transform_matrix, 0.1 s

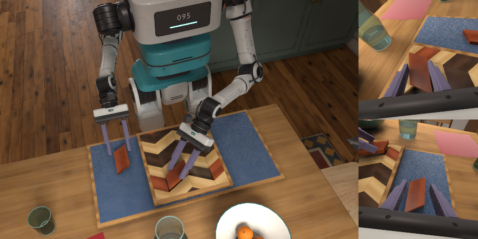R 317 -322 69, 81 -6 -59, -7 -100 1, 61. L 482 -151 71, 39 -64 -66, -90 -43 -11, 50. Base. Camera 1094 -352 1105, -62 22 -76, 34 94 -1
right matrix: 0.585 -0.070 0.808 0.317 -0.034 -0.997 -0.062 -0.322 0.810 0.009 -0.586 0.069; gripper: 0.061
left matrix: 0.217 -0.895 0.389 0.482 -0.635 -0.432 -0.640 -0.151 0.741 -0.108 -0.662 0.071; gripper: 0.050
base: 0.000 0.000 0.000

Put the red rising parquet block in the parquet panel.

right matrix: 0.586 -0.070 0.808 0.318 -0.034 -0.998 -0.062 -0.322 0.810 0.009 -0.587 0.067
left matrix: 0.223 -0.894 0.389 0.482 -0.635 -0.436 -0.638 -0.151 0.739 -0.105 -0.665 0.071; gripper: 0.040
